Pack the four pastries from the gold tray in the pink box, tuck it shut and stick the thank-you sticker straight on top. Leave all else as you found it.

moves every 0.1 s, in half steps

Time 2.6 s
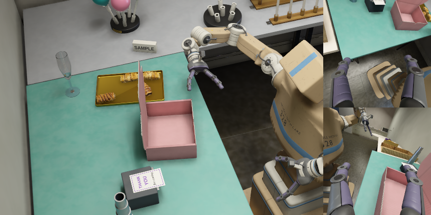C547 R520853604522515404407475475126t500426646i500574647e562855692 L578851484439574528510473596126t500575646i500426647e648827427

R504498499 L502498499
R504494501 L502494499
R504486501e497494497 L504488499e491494498
R504476501e495486495 L504478501e487484499
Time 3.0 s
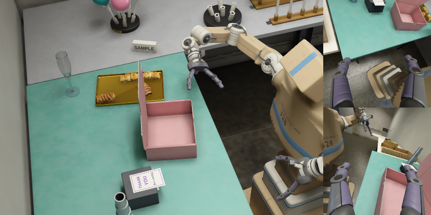C547 R520851604522515404407475475126t500426646i500574647e562855692 L578849483439574528511473596126t500575646i500426647e647827427

R504468499e495478495 L502468501e487474499
R504458499e492474494 L502458499e490466501
R504450499e490470492 L504450499e492460502
R504454501e492468494 L504454499e496460501
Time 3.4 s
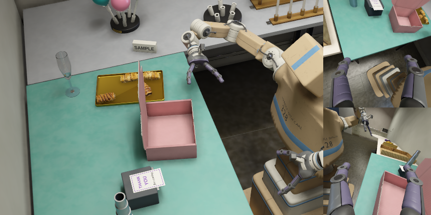C547 R521842604522515404407475475126t500426646i500574647e561849691 L578840483439574528511473596126t500575646i500426647e645819428

R504458501e495466495 L502458501e498460501
R504460499e497466497 L502462501e500462500
R504462499e497466497 L502464499e500464500
R504462499e495466495 L502462499e500464500
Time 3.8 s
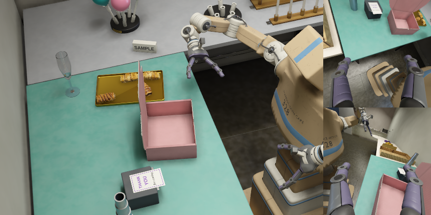C547 R521834604522515404407475475126t500426646i500574647e560842690 L578832484439574528510473596126t500575646i500426647e645811428

R504456499e495464495 L502456499e500460500
R504458499e495464495 L504458499e500462500
R504462499e497464497 L504460499e500462500
R504462501e497464497 L502462499e500462500
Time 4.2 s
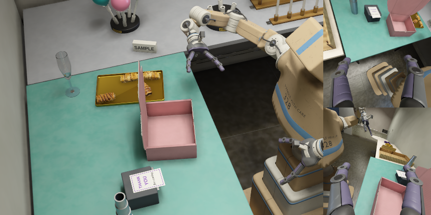C547 R521826604522515404407475474126t500426646i500574647e559834689 L578824483439574528510473596126t500575646i500426647e646802428

R504458501e497464497 L502458501e498460501
R504456499e495462495 L502456501e498460501
R504460499e497462497 L504460499e500462500
R502458499e497462497 L502458499e500460500
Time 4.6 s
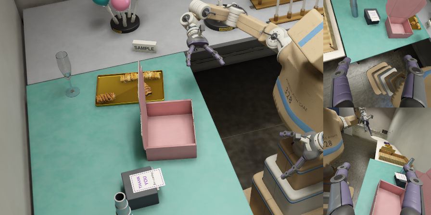C547 R521818604522515404407475474126t500426646i500574647e559826689 L578816484439574528511473596126t500575646i500426647e646794428

R504458499e495464495 L502460499e498462501
R504458499e495464495 L502460499e498462501
R504462499e497464497 L504462499e500464500
R504460501e497464497 L504460501e500462500
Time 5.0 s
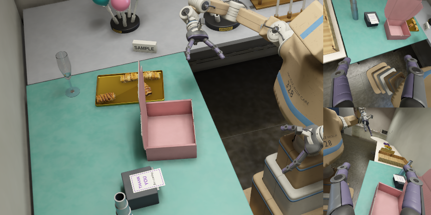C547 R521809604522515404407475474126t500426646i500574647e559818688 L578807483439574528510473596126t500575646i500426647e646786428

R504458501e497462497 L504460501e498462501
R504458499e495464495 L502460499e498462501
R504460499e495464495 L502460499e498462501
R504458499e495464495 L502458499e498460501
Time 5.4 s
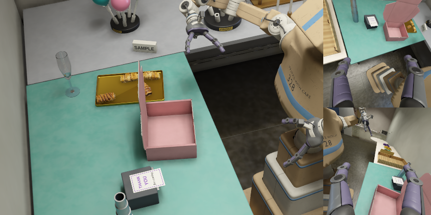C547 R521801604522515404407475474126t500426646i500574647e558810688 L578799484439574528510473596126t500575646i500426647e646777428

R504462499e496466495 L504462499e500464500
R504468499e497468497 L504468499e501468498
R504478499e499474496 L502476499e503474497
R504488499
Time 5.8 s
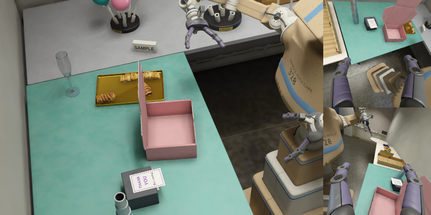C547 R521795604522515404407475475126t500426646i500574647e558803687 L578793483439574528511473596126t500575646i500426647e647770428

hold
hold
L504496501
L504496501
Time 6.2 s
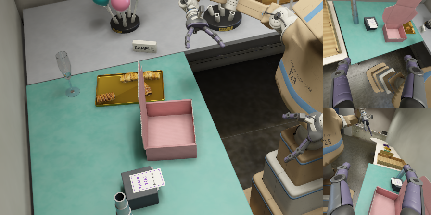C547 R520795604522515404407475474126t500426646i500574647e558803687 L578793484439574528510473596126t500575646i500426647e647770428

hold
B502496501
B507488504
B514477507
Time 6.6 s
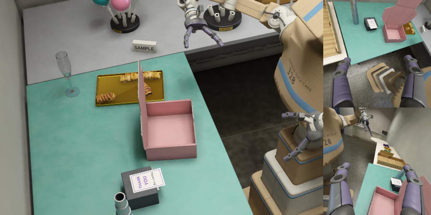C547 R518795605523515404407475474126t500426646i500574647e555803688 L577793485439574528510473596126t500575646i500426647e646770430

B520467509
B526458512
B530451514
B532447516
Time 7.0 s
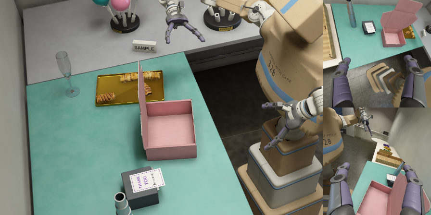C547 R498795615526515405408475470126t500426646i500574647e535803698 L561793497438574525506473596126t500575646i500426647e634769443

B533446516
B532447515
B531448515
B528454514
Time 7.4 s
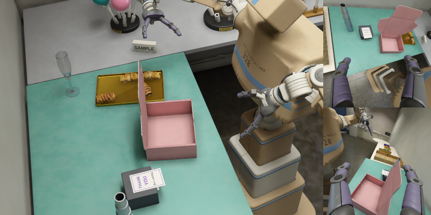C547 R476795626531515406409475466126t500426646i500574647e508803710 L544793511437574522502473596126t500575646i500426647e619770460

B524462511
R507496496 B518471508
B511482505
B504492502
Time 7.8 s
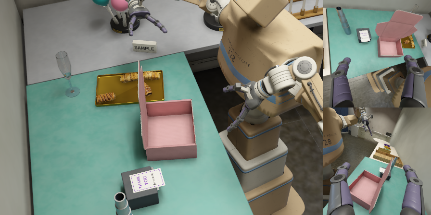C547 R464795630533515407410475464126t500426646i500574647e493803717 L535793517437574521499473596126t500575646i500426647e611770469

hold
hold
hold
hold
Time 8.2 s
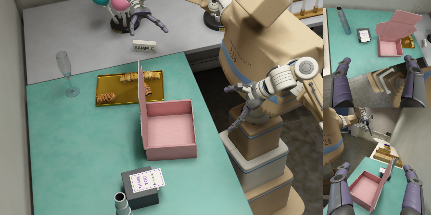C547 R465795630533515407410475464126t500426646i500574647e492803717 L536793517436574521500473596126t500575646i500426647e610770470

hold
hold
hold
R492522502505500511500t500504500i500496500
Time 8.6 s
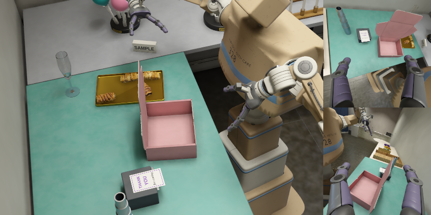C547 R464796630533516407410474464126t500426646i500574647e492803717 L535793517436574521500473596126t500575646i500426647e610770470

R479548506508502523500t500507502i500489503
R469566507512502530500t500504500i500496500e496474499
R465576508515502533500t500509499i500492499e493476496
R465578510516502535500t500509499i500492498e490488492
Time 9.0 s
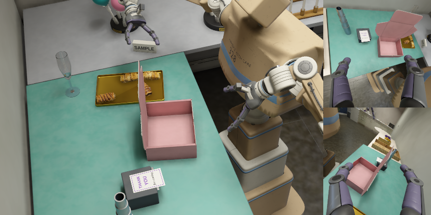C547 R457811632527530409418458462113t500435646i500564647e491798717 L535793517436574521500473596126t500575646i500426647e610769470

R469580509518500535500t500509499i500491499e489492491
R467580509518498536500t500507500i500490500e486496487
R467574507520496536500t500506500i500491500e483496482
R466572505522496533500t500506500i500489500
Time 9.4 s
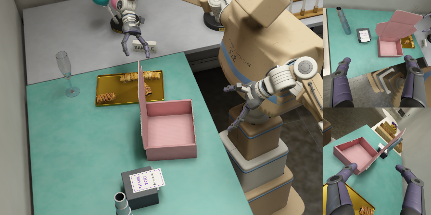C547 R449829634519548414432444454092t500444646i500553647e489797714 L535793517436574521500473596126t500575646i500426647e610770470

R466570505522494533500t500506500i500491500
R467566507521494532500t500507500i500490500
R463564508521492532500t500508500i500491500
R460562507523492531500t500508500i500495500
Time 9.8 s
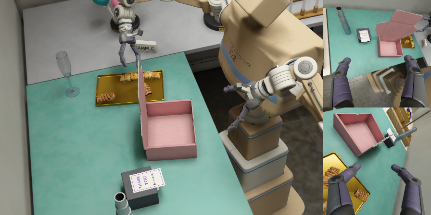C547 R440844635510563423449437441072t500453646i500542647e485798709 L535793517436574521500473596126t500575646i500426647e610769470

R460562507525490530500t500508500i500495500
R458562507525490530500t500507500i500496500
R456560506525490530500t500499500i500493499
R456556506526488528500t500511499i500477496
